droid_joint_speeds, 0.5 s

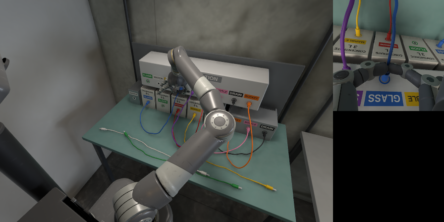R joints 31 68 102 82 -114 107 -82, 711 173 1058, 31 12 -94, -23 97 5, 0, tips 0 -13 159, 30 115 165, 0 8 162, -30 114 165. Torso joints 671. Base. Camera -73 -213 1648, 65 40 -65, 50 -86 -2

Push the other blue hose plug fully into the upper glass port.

[-0.01, -0.01, 0.00, -0.03, 0.00, 0.02, -0.03, 0.86, 0.000, -0.033, 0.008, 0.000, 0.022, -0.017, 0.000, 0.051, 0.010, 0.000, 0.022, -0.017, 0.000, -0.001, 0.000, 0.000]
